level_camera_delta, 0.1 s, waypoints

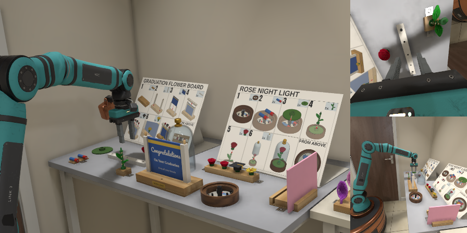R -227 492 1659, 1 100 0, -68 0 -73, 42. Camera 595, -2 25 97, 100 9 0

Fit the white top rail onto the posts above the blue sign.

R487520522501500500500
